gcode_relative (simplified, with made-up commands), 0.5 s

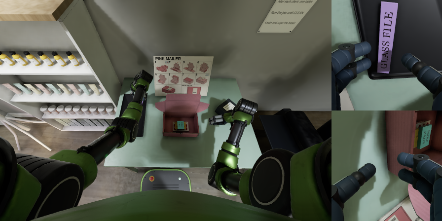R 442 -301 107, 6 63 -77, -3 77 63, 28, tips 0 -23 145, 12 22 146, -12 22 146. L 664 194 66, 0 0 -100, 17 98 0, 38, tips 0 27 145, 12 -28 146, -12 -28 146. Base. Head 0 60. Camera 101 -1 861, 50 0 -87, 0 -100 0

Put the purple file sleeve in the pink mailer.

T1 G91 G1 X0.0 Y0.0 Z0.0 A0.0 B0.0 C0.0 S27.5
T2 G91 G1 X0.5 Y2.7 Z-22.0 A0.0 B0.0 C0.0 S26.9
T2 M100 (thumb) 0.0 -2.0 0.0
T2 M100 (index) 0.0 3.3 0.0
T2 M100 (middle) 0.0 3.1 0.0
